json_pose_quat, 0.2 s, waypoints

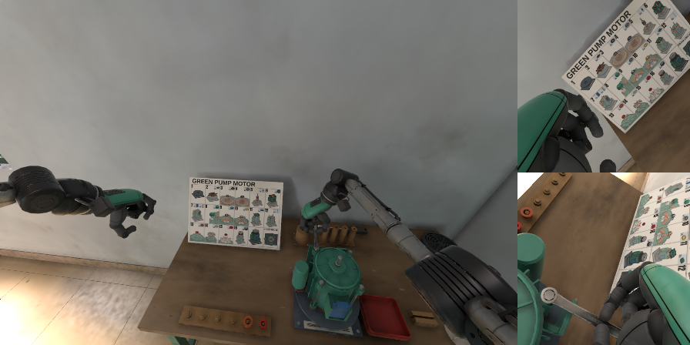R 544 -136 213, -16 -22 -96, 8 97 -23, 0, tips 18 34 107, 19 54 108, 6 45 63, -10 43 56, -22 42 51. L 388 350 371, 0 0 -100, -98 21 0, 15, tips 17 -26 106, 18 -68 108, 6 -44 74, -10 -40 66, -21 -39 59. Base. Camera 89 10 755, 83 9 -55, 11 -99 0
{"right": {"position": [0.544, -0.136, 0.213], "rotation": [0.075, -0.049, -0.989, 0.115], "gripper": 0.000, "thumb": [0.018, 0.034, 0.107], "index": [0.019, 0.054, 0.108], "middle": [0.006, 0.045, 0.063], "ring": [-0.010, 0.043, 0.056], "little": [-0.022, 0.042, 0.051]}, "left": {"position": [0.388, 0.350, 0.371], "rotation": [0.000, -0.627, 0.779, -0.003], "gripper": 0.015, "thumb": [0.017, -0.026, 0.106], "index": [0.018, -0.068, 0.108], "middle": [0.006, -0.044, 0.074], "ring": [-0.010, -0.040, 0.066], "little": [-0.021, -0.039, 0.059]}, "base": [0.000, 0.000, 0.000]}

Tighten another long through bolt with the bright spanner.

{"right": {"position": [0.545, -0.135, 0.218], "rotation": [0.073, -0.050, -0.989, 0.115], "thumb": [0.018, 0.041, 0.103], "index": [0.020, 0.049, 0.106], "little": [-0.021, 0.041, 0.053]}, "left": {"position": [0.388, 0.350, 0.370], "rotation": [0.000, -0.623, 0.782, -0.003], "thumb": [0.017, -0.026, 0.107], "little": [-0.021, -0.040, 0.059]}}
